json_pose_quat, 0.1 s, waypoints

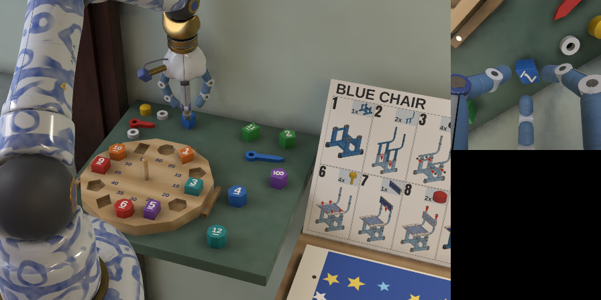R 647 11 54, 6 0 -100, 94 34 6, 39, tips 0 -27 147, 24 14 147, -24 14 147. Base. Camera -544 -453 935, 75 24 -62, 30 -95 0
{"arm": {"position": [0.647, 0.011, 0.054], "rotation": [0.025, 0.575, 0.818, 0.020], "gripper": 0.039, "thumb": [0.000, -0.027, 0.147], "index": [0.024, 0.014, 0.147], "middle": [-0.024, 0.014, 0.147]}, "base": [0.000, 0.000, 0.000]}

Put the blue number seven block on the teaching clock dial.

{"arm": {"position": [0.647, 0.011, 0.052], "rotation": [0.028, 0.574, 0.818, 0.021], "index": [0.023, 0.014, 0.147], "middle": [-0.023, 0.014, 0.147]}}
